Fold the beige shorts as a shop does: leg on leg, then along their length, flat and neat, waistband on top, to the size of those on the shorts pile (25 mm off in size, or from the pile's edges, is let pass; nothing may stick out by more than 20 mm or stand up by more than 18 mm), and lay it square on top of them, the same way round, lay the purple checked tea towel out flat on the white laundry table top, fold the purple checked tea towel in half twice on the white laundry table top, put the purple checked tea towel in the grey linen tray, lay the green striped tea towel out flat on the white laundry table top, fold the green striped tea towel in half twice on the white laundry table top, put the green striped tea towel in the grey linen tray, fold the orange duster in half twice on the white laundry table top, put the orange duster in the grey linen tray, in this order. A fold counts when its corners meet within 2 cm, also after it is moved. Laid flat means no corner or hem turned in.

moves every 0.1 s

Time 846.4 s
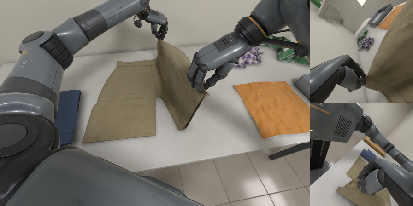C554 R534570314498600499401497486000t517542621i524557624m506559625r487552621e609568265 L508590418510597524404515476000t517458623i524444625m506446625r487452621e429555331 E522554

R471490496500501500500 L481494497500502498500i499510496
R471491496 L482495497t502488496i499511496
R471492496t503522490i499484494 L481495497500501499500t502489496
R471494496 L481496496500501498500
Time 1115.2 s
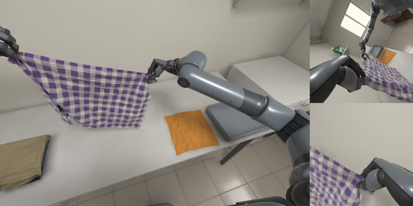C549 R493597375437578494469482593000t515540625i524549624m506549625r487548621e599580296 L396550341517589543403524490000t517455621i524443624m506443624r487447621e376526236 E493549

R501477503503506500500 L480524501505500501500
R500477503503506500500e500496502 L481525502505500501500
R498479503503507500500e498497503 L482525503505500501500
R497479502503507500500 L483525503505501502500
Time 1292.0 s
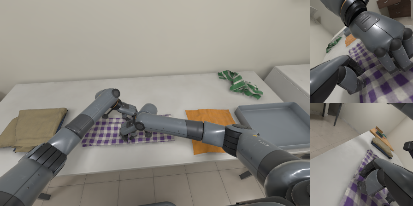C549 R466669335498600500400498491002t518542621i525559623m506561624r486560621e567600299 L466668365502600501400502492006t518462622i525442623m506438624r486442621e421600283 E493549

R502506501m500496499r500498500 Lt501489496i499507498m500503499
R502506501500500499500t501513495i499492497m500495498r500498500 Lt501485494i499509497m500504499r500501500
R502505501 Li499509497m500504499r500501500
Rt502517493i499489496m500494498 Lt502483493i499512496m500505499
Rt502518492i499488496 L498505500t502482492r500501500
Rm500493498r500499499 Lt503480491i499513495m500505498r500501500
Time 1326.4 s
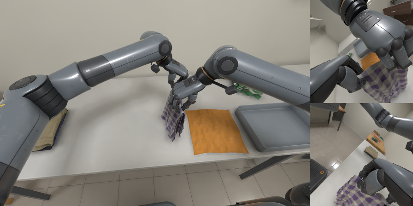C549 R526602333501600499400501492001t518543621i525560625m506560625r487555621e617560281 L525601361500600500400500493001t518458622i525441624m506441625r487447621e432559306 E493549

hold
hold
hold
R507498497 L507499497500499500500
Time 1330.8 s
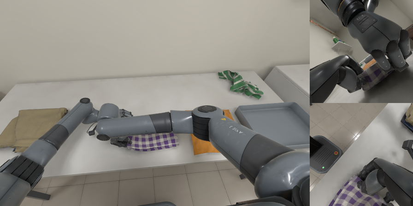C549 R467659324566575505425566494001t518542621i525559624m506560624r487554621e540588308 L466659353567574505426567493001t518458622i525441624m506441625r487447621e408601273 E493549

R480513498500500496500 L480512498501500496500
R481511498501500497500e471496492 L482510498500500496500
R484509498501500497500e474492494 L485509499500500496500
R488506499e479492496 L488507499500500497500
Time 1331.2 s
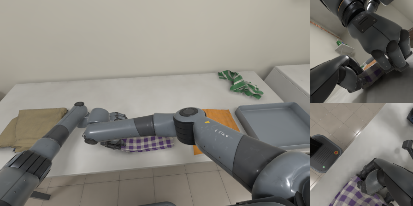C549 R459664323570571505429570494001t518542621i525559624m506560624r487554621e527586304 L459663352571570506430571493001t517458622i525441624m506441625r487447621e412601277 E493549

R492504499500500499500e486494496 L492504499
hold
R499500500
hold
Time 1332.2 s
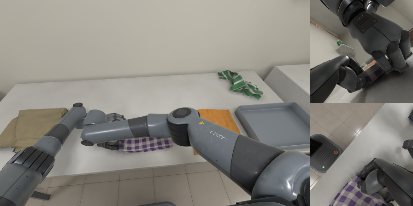C549 R457665323571570506430571495001t518542621i525559624m506560624r487554621e521584303 L457664352572570505431572494001t518458622i525441624m506441625r487447621e415599280 E493549

R496503500500500497500e485494495 L497502498
R496503499500500497500 L496502498501500500500
R495503499500500497500 L496502498
R496504499501500497500 L497503498
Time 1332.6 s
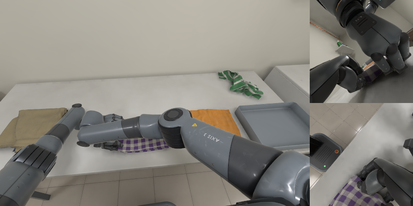C549 R455666323574567506433574495001t518542621i525560624m506558624r487554621e515583300 L455665351572569506431572495001t518458622i525441624m506441625r487447621e415599281 E493549

R501500500500500500500m500492497 L500500500
R502499500500500500500i499484494r500499500 L501498501
hold
Rt503522490
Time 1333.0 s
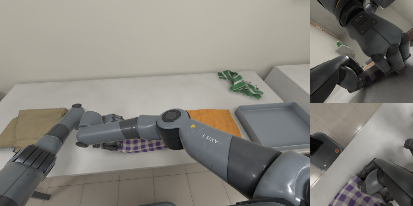C549 R455666323575566506434575495001t518542622i525559625m506559624r487554621e514583299 L455665351572569506431572495001t518458622i525441624m506441625r487447621e415599280 E493549

Ri499484494
L500500500
Rm500491496
R500500500 L500499501500500501500
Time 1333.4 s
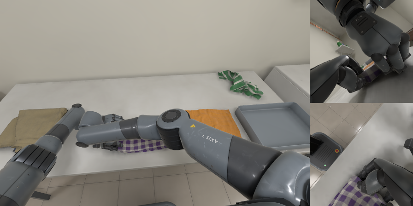C549 R455666323575566506434575495001t518542622i525559625m506559625r487553621e514583300 L455665351572569506431572495001t518458622i525441624m506441625r487447621e415599281 E493549

R500495500499499500500 L500495501500500503500
R501489500499499503500e511492513 L501490501500500504500
R502482500499500508500e526489523 L502483501499500506500
R505476501499500511500 L504476501499500508500
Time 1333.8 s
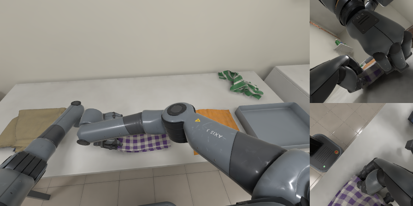C549 R456662323571570506430571494001t518542622i525559625m506559625r487553621e520580305 L456661352567574505427568494001t518458622i525441624m506441625r487447621e409600275 E493549

R507473501498500512500 L506473501499500509500
R508473501499500511500 L507474501499500510500
R508473501499500510500 L508474501499500510500
R507473500498500510500 L508473501500500510500e481482496
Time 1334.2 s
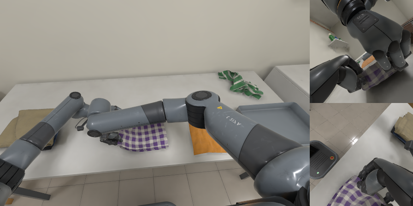C549 R458652324559581506420559493001t518542622i525559625m506559625r487553621e536577313 L457651352557582504418557493001t518458622i525441624m506441625r487447621e398596269 E493549

R507474500499500511500 L507473500500500510500
R507474501499500511500 L506473500499500511500
R505473501499500510500i499483493 L505473500499500511500
R503474500499500509500 L502473501499500510500
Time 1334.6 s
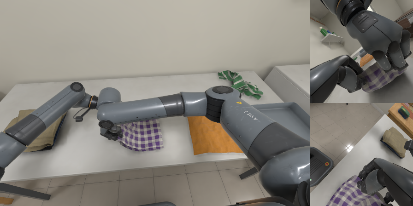C549 R460639324543590504410543492001t518542622i525559625m506559625r487553621e549575316 L460638352541591503409541493001t517458622i525441624m506441625r487447621e391587269 E493549

R500474499499500510500 L500473501499500509500
R499473500498500510500 L499473500499500509500
R499473500498500509500e515493502 L499473500499500510500
R499474500499500509500 L499472500499500510500
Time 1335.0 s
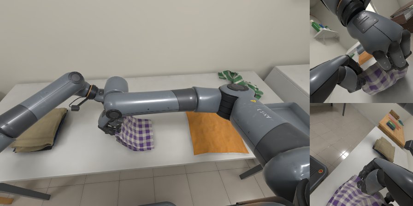C549 R460627324529596503405529491001t518542622i525559625m506559625r487553621e558573316 L459627352527596502404527492001t517458622i525441624m506441625r487447621e388579271 E493549

R498474500499500509500 L498474500499500509500r500501500e494477506
R497474499499500510500 L497474500499500509500e496478507
R496475499499500508500 L495474500499500509500
R494475499499501507500 L494473499500500507500
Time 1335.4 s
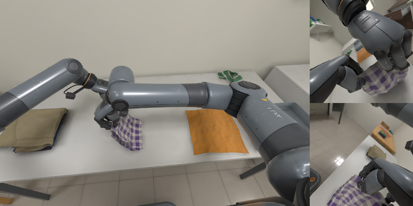C549 R458616323515599502402515491001t518542622i525559625m506559625r487553621e563571316 L457615352513599500401513492001t517458622i525441624m506441625r487448621e386570274 E493549

R490475499499500506500 L491473499500500506500
R488474499500500506500 L487473499499500506500
R485477499500500506500 L486476499499500506500
R483481498499500506500 L484481498499500506500
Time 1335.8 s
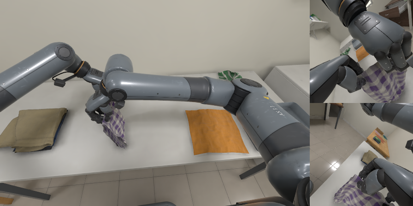C549 R452605323506600501401506491001t518542622i525559625m506559625r487553621e562569317 L452604351504600500400504492001t517458622i525441624m506441625r487448621e385563274 E493549

R479487498499500504500 L480489498499500504500
R476494498500500502500 L475496498500501502500
R480503498 L479505498
R489512499500500501500 L489512499
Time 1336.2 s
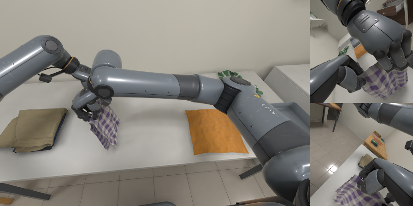C549 R443602322502600500400502491001t518542622i525559625m506559625r487553621e554569318 L443602350500600500400500492001t517458622i525441624m506441625r487448621e383561272 E493549

R500517500500500502500 L500516500500500501500
R510517501500500503500 L510516501499500502500
R519515501500500503500 L519514502500500503500e506503509
R524512502500500504500 L524511502500499503500e507503510
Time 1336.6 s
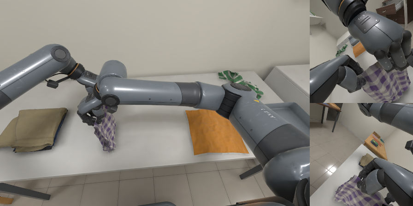C549 R445609322499600500400499491001t518542622i525559625m506559625r487553621e559574316 L444608351498600499400498492001t517458622i525441624m506441625r487448621e384563273 E493549

R518507501 L517506501e505502507
R507502500500500501500 L507502500
hold
hold
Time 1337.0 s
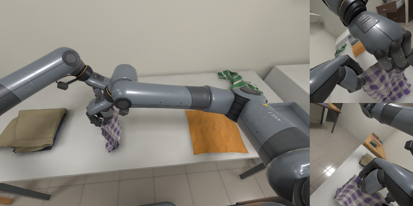C549 R450611323496600500400496491001t518542622i525559625m506559625r487553621e564576314 L450611351496600499400496492001t517458622i525441624m506441625r487448621e385564275 E493549

hold
hold
L502499500
R501500500
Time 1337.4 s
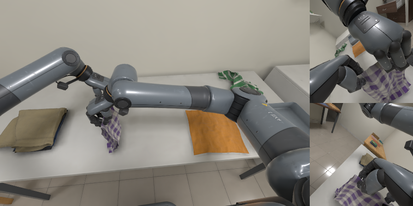C549 R450611323496600500400496491001t518542622i525559625m506559625r487553621e564575314 L450611351496600499400496492001t517458622i525441624m506441625r487448621e385564275 E493549

hold
L500500500
hold
hold
hold
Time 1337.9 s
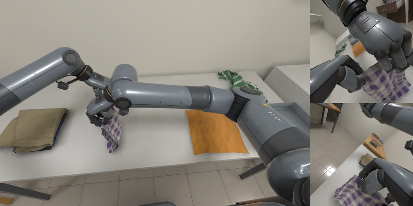C549 R451611323496600500400496491001t518542622i525559625m506559625r487553621e564576314 L450611351496600499400496492001t517458622i525441624m506441625r487448621e385564275 E493549

R511504501500500502500 L511504501500500501500
R522509502499500504500 L521509502500500503500
R526511502499500505500 L525511503500500504500
R525512502500500506500 L525512503500500503500
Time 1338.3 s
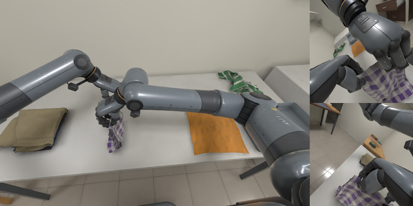C549 R458614323492600499401492491001t518542622i525559625m506559625r487553621e573578311 L457614352492600499401492492001t517458622i525441624m506441625r487448621e389566279 E493549

R522514502500500506500 L522513502500500503500
R520516502499500506500 L519515501500500504500
R519517501499500506500e524506485 L518517501500500504500
R519519501499500506500 L519519502500500504500
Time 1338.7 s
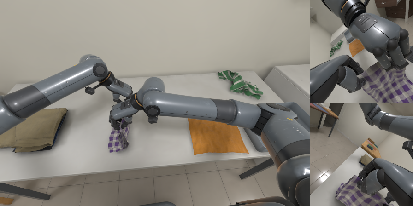C549 R467621324482598499402482491001t518542622i525559625m506559625r487553621e585582304 L466621353487599498401487492001t517459622i525441624m506441625r487448621e394569284 E493549

R519519502500500506500 L519519502500500504500
R519520502500500507500 L519519501500500504500i499515494
R519519502499500507500 L519519501500500504500
R520519501499500506500 L519518501500500504500
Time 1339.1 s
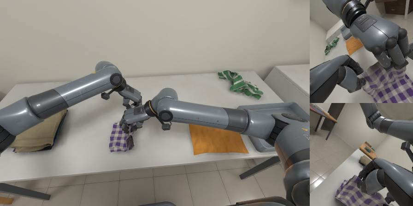C549 R475630325472596498404472491001t518542622i525559625m506559625r487553621e593585297 L474629353481598498402481492001t517459622i525442624m506441625r487448621e401572289 E493549

R520518502499500506500 L519517502500500504500
R520518502499500507500 L519517502500500504500
R520518502500500507500 L520518502500500504500
R520518501500500507500 L520518501500500504500
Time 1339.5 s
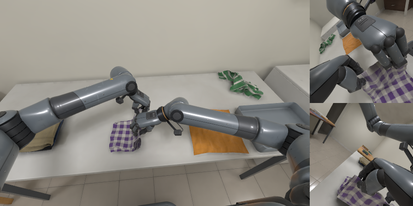C549 R483638326462593497408462492001t518542622i525559625m506559625r487553621e600587289 L483637354475597497404474492001t517459622i525442624m506442625r487448621e409575293 E493549

R520517502499500507500 L520517501500501505500
R520517502499500507500 L520516501500500505500e522502510
R521518502499500507500 L520517502500500504500e522502509
R521518501500500506500 L520517502500500504500
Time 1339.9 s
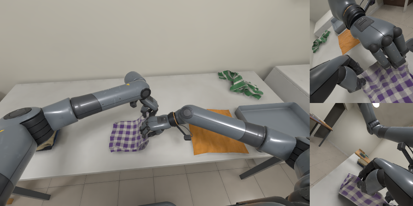C549 R492645326452588496413452493001t518542622i525559625m506559625r487553621e604592281 L491645355468595497406468492001t517459622i525442624m506442625r487448621e419577298 E493549

R520517501500500506500 L521516501500500504500
R520517502499499507500 L521516501500500504500
R521517502499499507500 L520517501500500504500
R521517502500500506500e499509488 L520516502500500504500
